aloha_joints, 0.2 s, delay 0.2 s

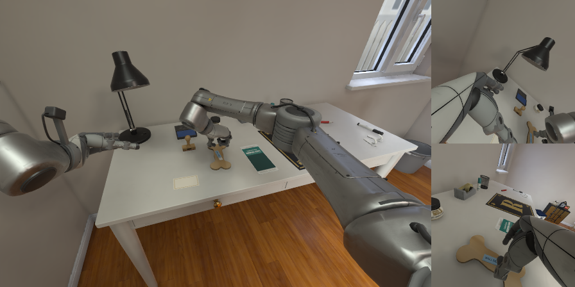R joints 81 35 -70 59 -132 104 -48, 776 -234 73, 27 -5 -96, -5 -100 4, 15, tips 16 28 123, 18 73 123, 7 47 80, -11 43 71. L joints 48 51 -20 125 -137 79 -54, 621 99 259, 45 -80 -39, -79 -56 24, 104, tips 9 10 133, 25 -112 135, 6 -113 135, -11 -113 131. Torso joints 588. Camera 141 -25 544, 79 -24 -57, -29 -96 0
[0.841, 0.884, -0.352, 2.186, -2.388, 1.381, -0.937, 1.00, 0.009, 0.010, 0.133, 0.025, -0.112, 0.135, 0.006, -0.113, 0.135, -0.011, -0.113, 0.131, 1.410, 0.619, -1.229, 1.029, -2.308, 1.809, -0.833, 0.15, 0.016, 0.028, 0.123, 0.018, 0.073, 0.123, 0.007, 0.047, 0.080, -0.011, 0.043, 0.071, 0.588]

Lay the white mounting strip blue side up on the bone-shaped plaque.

[0.848, 0.881, -0.347, 2.184, -2.383, 1.391, -0.939, 1.00, 0.009, 0.010, 0.133, 0.025, -0.112, 0.135, 0.006, -0.113, 0.135, -0.011, -0.113, 0.131, 1.473, 0.768, -1.355, 1.390, -2.308, 1.776, -0.458, 0.15, 0.016, 0.029, 0.123, 0.018, 0.073, 0.123, 0.007, 0.047, 0.080, -0.011, 0.043, 0.071, 0.584]
